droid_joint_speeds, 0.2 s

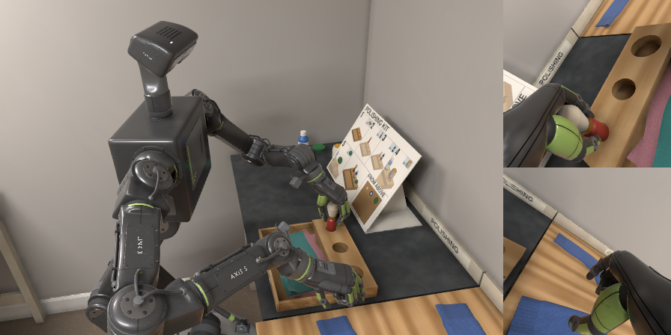R joints 53 75 -68 127 29 -52 63, 474 -284 144, 26 1 -97, 96 9 26, 41, tips 15 8 124, 15 85 125, 7 44 74, -10 40 66, -21 39 59. L joints 33 30 -44 115 25 -83 35, 469 96 74, 1 -1 -100, -95 31 -1, 22, tips 15 -27 124, 21 -65 125, 4 -63 125, -13 -59 121, -28 -60 109. Torso joints 438. Base. Camera 396 -945 880, -14 85 -51, 99 12 -7

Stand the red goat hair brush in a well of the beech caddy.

[0.00, 0.00, 0.00, 0.00, 0.00, 0.00, 0.00, 0.57, 0.000, 0.000, 0.000, 0.000, 0.000, 0.000, 0.000, 0.000, 0.000, 0.000, 0.000, 0.000, 0.000, 0.000, 0.000, -0.04, 0.01, -0.01, -0.03, -0.02, 0.07, -0.01, 0.92, 0.000, 0.000, 0.000, 0.000, 0.000, 0.000, 0.000, 0.000, 0.000, 0.000, 0.000, 0.000, 0.000, 0.000, 0.000, 0.000, 0.000, 0.000, 0.00]
